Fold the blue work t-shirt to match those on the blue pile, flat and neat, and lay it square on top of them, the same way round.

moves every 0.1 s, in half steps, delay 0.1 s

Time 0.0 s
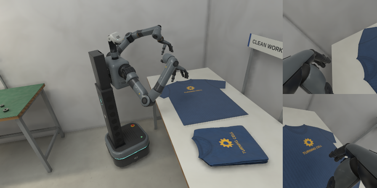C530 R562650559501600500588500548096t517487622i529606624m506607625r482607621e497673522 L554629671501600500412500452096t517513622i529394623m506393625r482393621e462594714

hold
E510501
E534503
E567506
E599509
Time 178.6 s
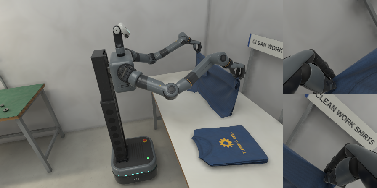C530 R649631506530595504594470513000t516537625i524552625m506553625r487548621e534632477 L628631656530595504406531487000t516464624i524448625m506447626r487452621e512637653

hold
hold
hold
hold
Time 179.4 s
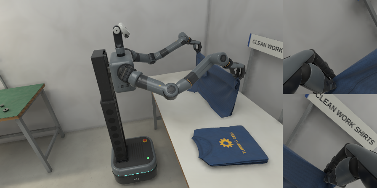C530 R649631506530595504594469513000t516537625i524552625m506553625r487548621e534632477 L628631656531595504406531487000t516464624i524448625m506447626r487452621e512637653

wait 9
R504502500 L504504500
R510508501 L510508501
R514512502 L514512502
R516514502 L516514502
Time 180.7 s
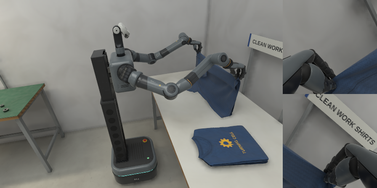C530 R650632506530595504594469514000t516537625i524552625m506553625r487548621e535631478 L629632657531595504406531487000t516464624i524448625m506447626r487452621e513637653

R516514502 L516516502
R514516502500500498500 L514516502
R514518502 L512518501
R512518501500500498500 L512518501500500498500
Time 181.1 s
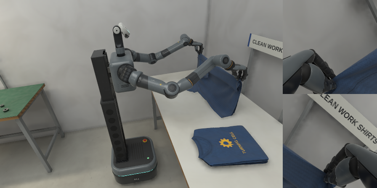C530 R654635507531595504594469513000t516537625i524552625m506553625r487548621e536631480 L633635657530595504406531487000t516464624i524448625m506447626r487452621e514636651

R510514501 L512516503
R506514501500500498500 L508514503502500496500
R498512500 L496512500
R486512496500500498500 L486512498
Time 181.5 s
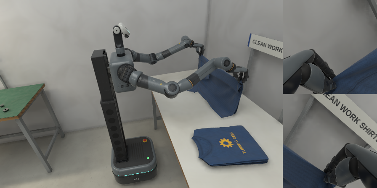C530 R656639507532595505594468513000t516537625i524552625m506553625r487548621e536632482 L635639658532595505406532487000t516464624i524448625m506447626r487452621e514637650

R480512496 L480510498
R478512497 L478512497
R478514497500500498500 L478514497498500498500
R478516495 L478516497
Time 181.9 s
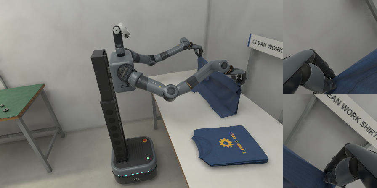C530 R653642507533594505593467513000t516537625i524552625m506553625r487548621e533636479 L632642657533594505406533487000t516464624i524448625m506447626r487452621e511641652

R476518495e481518477 L476516497500500498500
R474518497502500498500e479518475 L474516497
R472518497 L472518497500500498500
R470516496500500496500 L470518498500500496500
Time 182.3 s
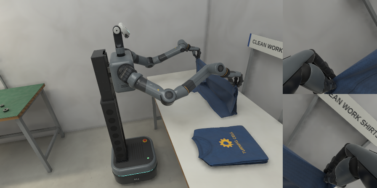C530 R648646506534594505593466513000t516537625i524552625m506553625r487548621e529641474 L627646656534594505407535487000t516464624i524448625m506447626r487452621e506647653

R468518496 L468518498
R468520496500500496500 L468520496500500498500
R470522494 L470522496500500496500
R470526494502500496500 L470524494500500496500
